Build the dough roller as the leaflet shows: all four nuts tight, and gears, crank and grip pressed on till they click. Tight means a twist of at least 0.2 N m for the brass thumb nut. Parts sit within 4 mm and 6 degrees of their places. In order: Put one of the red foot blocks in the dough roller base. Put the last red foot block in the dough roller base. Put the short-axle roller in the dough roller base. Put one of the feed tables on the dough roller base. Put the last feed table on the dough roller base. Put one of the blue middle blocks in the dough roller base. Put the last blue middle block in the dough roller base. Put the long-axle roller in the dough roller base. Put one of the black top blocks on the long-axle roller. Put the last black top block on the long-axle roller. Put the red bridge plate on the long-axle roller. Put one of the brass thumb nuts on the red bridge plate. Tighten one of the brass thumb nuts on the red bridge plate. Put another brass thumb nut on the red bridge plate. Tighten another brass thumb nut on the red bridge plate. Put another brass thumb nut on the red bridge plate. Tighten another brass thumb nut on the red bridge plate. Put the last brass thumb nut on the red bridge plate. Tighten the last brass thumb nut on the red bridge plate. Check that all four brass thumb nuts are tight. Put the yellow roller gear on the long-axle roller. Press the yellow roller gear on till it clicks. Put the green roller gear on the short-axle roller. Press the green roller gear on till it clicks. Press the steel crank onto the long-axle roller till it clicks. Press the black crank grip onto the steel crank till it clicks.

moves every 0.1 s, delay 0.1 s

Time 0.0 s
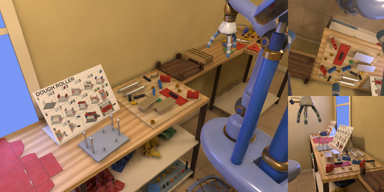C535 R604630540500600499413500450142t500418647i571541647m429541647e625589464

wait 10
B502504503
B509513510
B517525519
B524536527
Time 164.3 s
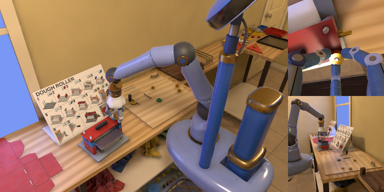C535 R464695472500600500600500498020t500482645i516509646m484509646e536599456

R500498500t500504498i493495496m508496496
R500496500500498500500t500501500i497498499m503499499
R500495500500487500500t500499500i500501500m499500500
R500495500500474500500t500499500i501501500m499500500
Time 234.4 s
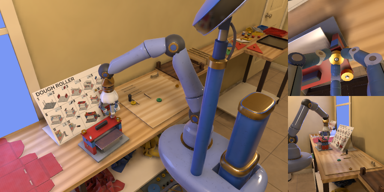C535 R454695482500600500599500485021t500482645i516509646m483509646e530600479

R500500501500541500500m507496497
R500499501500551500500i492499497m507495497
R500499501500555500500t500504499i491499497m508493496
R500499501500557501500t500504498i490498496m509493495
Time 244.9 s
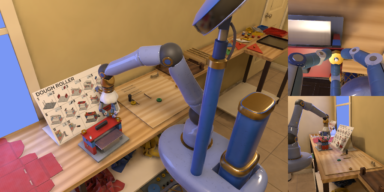C535 R454695481500600500597500524020t500483645i515510645m483509646e524599455

R500499500500534500500
R500500500500519500500
Rt500503498i494498497m508495495
Rt500502499i496499498m506496496
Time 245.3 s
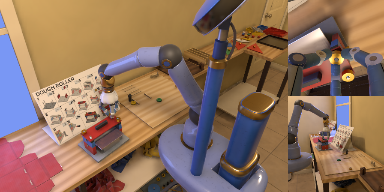C535 R454695482500600500598500482020t500483645i515510645m483509646e523600453

hold
R500499500t500502499i496499499m505497498
Rt500501500i499500500m502499500
R500498500t500499500i501500500m500500501
Rm499500500
Rt500498500i501501500m499501500
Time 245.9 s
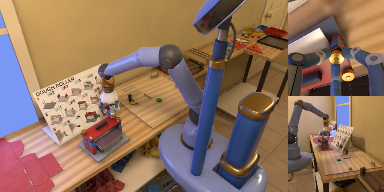C535 R454695481500600500598500482023t500482646i517510646m482510647e523600453

Rt500497500i502501500m498501499
Rt500496500i503502500m497502500
Rt500496500
Rt500497500i503501500
Rt500497501i502501501m499501500
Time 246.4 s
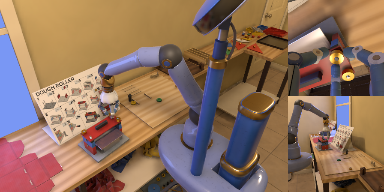C535 R454695481500600500598500482031t500476646i520512646m479512646e523600453

R500500500500498500500i502501501m499501500
R500499500500487500500
R500498500500473500500
R501498500500458500500
R501499499500448500500
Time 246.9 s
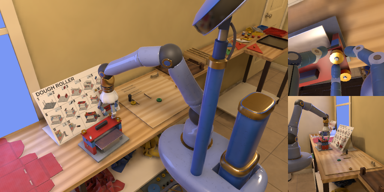C535 R454695481500600500600500502035t500475646i522513646m478512646e523599454

R500500500500443500500
R500500500500442500500
R501499500500441500500e503498505
R501499500500442500500
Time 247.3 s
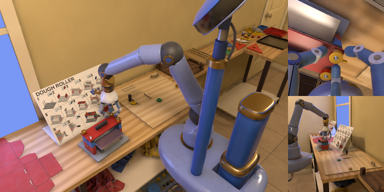C535 R454695481500600500567500574035t500475646i522513646m478513646e525599458

R501500500500442500500
R500500500500442500500
R501500500500442500500
R501500500500441500500
